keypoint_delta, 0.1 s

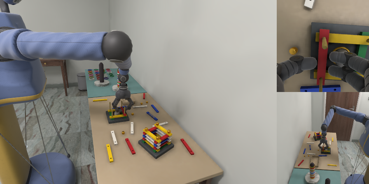R -86 595 1013, 0 100 1, -94 0 -33, 22, tips 0 -23 158, 15 22 160, -15 22 160. Base. Camera 644, 2 40 92, 100 -5 0

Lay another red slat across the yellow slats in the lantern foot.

R501462500505499501496499498t500500500i500500500m500500500 B500500500
